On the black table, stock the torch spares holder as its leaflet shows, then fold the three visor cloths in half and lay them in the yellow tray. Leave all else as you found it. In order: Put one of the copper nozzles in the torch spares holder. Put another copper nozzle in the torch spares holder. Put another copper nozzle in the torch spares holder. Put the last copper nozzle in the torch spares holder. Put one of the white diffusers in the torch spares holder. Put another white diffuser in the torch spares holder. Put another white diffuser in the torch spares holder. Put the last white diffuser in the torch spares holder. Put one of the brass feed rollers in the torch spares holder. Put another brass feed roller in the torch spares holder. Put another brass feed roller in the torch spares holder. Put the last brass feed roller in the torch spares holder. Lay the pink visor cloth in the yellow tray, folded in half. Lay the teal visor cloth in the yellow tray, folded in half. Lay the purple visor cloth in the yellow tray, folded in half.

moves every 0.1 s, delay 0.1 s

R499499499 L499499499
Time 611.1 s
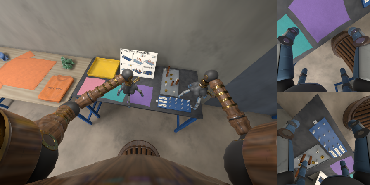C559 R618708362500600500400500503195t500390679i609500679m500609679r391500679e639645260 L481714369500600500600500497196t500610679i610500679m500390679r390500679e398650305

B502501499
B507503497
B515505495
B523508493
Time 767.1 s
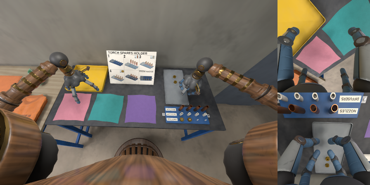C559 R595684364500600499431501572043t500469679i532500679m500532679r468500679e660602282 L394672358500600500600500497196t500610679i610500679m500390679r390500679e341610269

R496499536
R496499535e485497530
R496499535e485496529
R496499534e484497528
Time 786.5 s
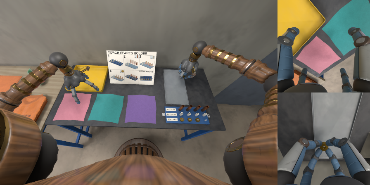C559 R599683398500600501431500572023t500479678i523499678m500522678r479500678e647591310 L394672358500600500600500497196t500610679i610500679m500390679r390500679e341610268

R511500469e515498479
R511499469e515497478
R512499469i487501493r514499492e514499477
R512499468e514499476
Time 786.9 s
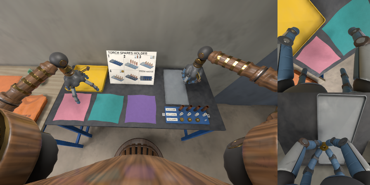C559 R604683385500600501431500572023t500479678i523499678m500522678r479500678e655590299 L394672358500600500600500497196t500610679i610500679m500390679r390500679e341610268

R512499468e513499476
R512499468e512499475
R511499468e511499475
R511500468e511498474
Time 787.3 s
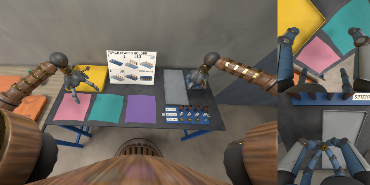C559 R609683372500600501431500573023t500479678i523500678m500522678r479500678e662590286 L394672358500600500600500497196t500610679i610500679m500390679r390500679e341610268

R511500468
R512499468
R512499468
R512499469
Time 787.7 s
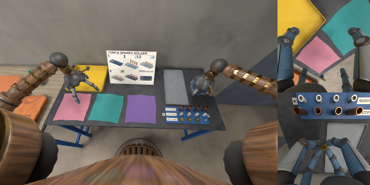C559 R615683356500600500431500572023t500479678i523500678m500522678r479500678e668589269 L394672358500600500600500497196t500610679i610500679m500390679r390500679e341610269

R511500469e507495473
R511500469e506494474
R511499469e505495473
R511499469e504496472
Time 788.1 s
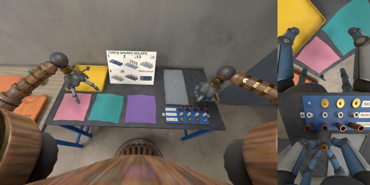C559 R619683345500600500431500573023t500479678i523500678m500522678r479500678e671587259 L394672358500600500600500497196t500610679i610500679m500390679r390500679e341610269

R511499470e503495473
R510499470
R510499471
R510500471
